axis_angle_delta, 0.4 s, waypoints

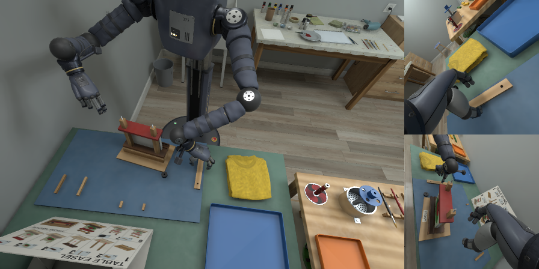R 567 -128 331, 0 0 -100, 43 90 0, 44, tips 15 17 125, 24 76 126, 7 76 125, -10 40 66, -22 39 60. L 487 302 77, -1 0 -100, 32 -95 0, 58, tips 15 -10 125, 24 -83 125, 6 -83 126, -10 -40 66, -22 -39 59. Base. Camera 920 458 922, -57 -22 -80, -43 90 6

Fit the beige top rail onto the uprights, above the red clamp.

right position: 4.0 -4.3 0.8; rotation: 0.01 0.02 -1.00 8.3; gripper: 4.4; thumb: 0.0 0.0 0.0; index: 0.0 0.0 0.0; middle: 0.0 0.0 0.0; ring: 0.0 0.0 0.0; little: 0.0 0.0 0.0
left position: 0.1 0.1 -3.4; rotation: 0.04 -0.17 -0.98 0.9; gripper: 4.0; thumb: 0.0 -0.5 0.0; index: 0.0 0.5 0.0; middle: 0.0 0.6 0.0; ring: 0.0 -0.1 0.0; little: 0.0 0.0 0.0
base: 0.0 0.0 0.0
